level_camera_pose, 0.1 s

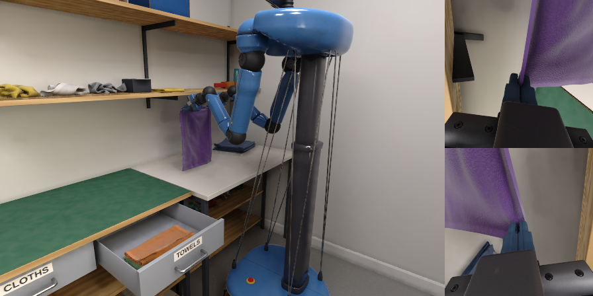R -86 186 1805, -69 48 55, -37 -88 30, 4. L -226 185 1630, -69 47 55, 37 88 -29, 6. Base. Camera 1383, 0 25 97, 100 -1 0
R479546701431548555463412530004 L444546657431547555537588471006 B500500500

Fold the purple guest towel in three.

R479548701432549554461413531007 L444548657432549554538587469000
